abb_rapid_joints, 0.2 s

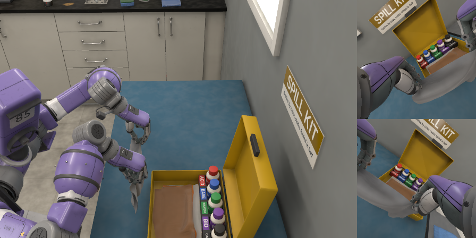R joints 146 36 -72 113 79 -102 74, 507 -75 1021, 0 0 -100, 100 0 0, 0, tips 14 36 123, 25 47 124, 5 50 123, -10 43 56. L joints 145 41 -70 115 -101 102 -111, 508 105 1021, 0 0 -100, -100 1 0, 0, tips 19 -40 123, 23 -54 124, 7 -48 126, -10 -44 55. Torso joints 245. Base. Camera 639 -813 1838, 0 78 -62, 100 -1 0
T_ROB_R: MoveAbsJ [146.4,36.1,-72.4,113.3,79.1,-101.7,73.9], vmax, fine, tool0;
T_ROB_R: g_MoveTo 0.0;
T_ROB_R: Set_thumb [14.3,36.3,123.3];
T_ROB_R: Set_index [24.7,46.5,124.4];
T_ROB_R: Set_middle [5.2,49.6,123.0];
T_ROB_R: Set_ring [-10.1,42.9,55.5];
T_ROB_L: MoveAbsJ [144.8,41.2,-70.3,114.7,-100.8,101.6,-110.6], vmax, fine, tool0;
T_ROB_L: g_MoveTo 0.0;
T_ROB_L: Set_thumb [18.7,-39.9,123.4];
T_ROB_L: Set_index [23.5,-54.0,123.9];
T_ROB_L: Set_middle [7.4,-47.5,125.6];
T_ROB_L: Set_ring [-9.8,-43.6,55.4];
Set_torso [245.0];
Set_base [0.0,0.0,0.0];

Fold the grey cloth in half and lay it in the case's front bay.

T_ROB_R: MoveAbsJ [146.5,36.1,-72.4,113.3,79.1,-101.7,74.0], vmax, fine, tool0;
T_ROB_R: Set_thumb [17.0,53.3,117.1];
T_ROB_R: Set_index [20.2,37.5,120.2];
T_ROB_R: Set_middle [5.1,44.6,120.6];
T_ROB_R: Set_ring [-10.1,42.6,55.9];
T_ROB_L: MoveAbsJ [144.7,41.2,-70.3,114.7,-100.8,101.5,-110.7], vmax, fine, tool0;
T_ROB_L: g_MoveTo 0.2;
T_ROB_L: Set_thumb [17.4,-57.8,116.0];
T_ROB_L: Set_index [22.2,-48.7,121.7];
T_ROB_L: Set_middle [5.1,-37.7,119.6];
T_ROB_L: Set_ring [-9.8,-43.0,55.6];
Set_base [-1.4,-17.3,0.0];
